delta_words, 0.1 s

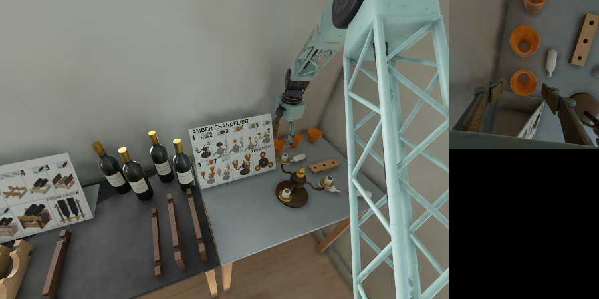R 310 670 781, 0 100 0, 40 -1 -92, 102. Base. Camera 780, 0 69 72, 100 0 0

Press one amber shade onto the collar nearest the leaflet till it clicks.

R right 0 B500500500
